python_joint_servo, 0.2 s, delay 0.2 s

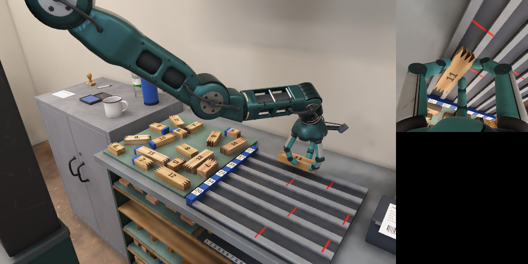R joints 34 43 45 27 -57 136, 581 -286 69, 0 1 -100, -100 -4 0, 44, tips 0 -33 152, 26 15 152, -24 14 151. Torso joints 794. Base. Camera -180 -561 579, 64 61 -46, 67 -74 -5
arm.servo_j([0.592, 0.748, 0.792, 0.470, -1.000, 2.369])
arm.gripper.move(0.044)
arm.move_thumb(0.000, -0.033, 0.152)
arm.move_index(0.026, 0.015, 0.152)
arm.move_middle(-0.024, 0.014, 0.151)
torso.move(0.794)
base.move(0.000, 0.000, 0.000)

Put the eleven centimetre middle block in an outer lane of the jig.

arm.servo_j([0.595, 0.749, 0.775, 0.467, -0.977, 2.365])
arm.gripper.move(0.028)
arm.move_thumb(0.000, -0.023, 0.149)
arm.move_index(0.021, 0.006, 0.150)
arm.move_middle(-0.025, 0.009, 0.150)
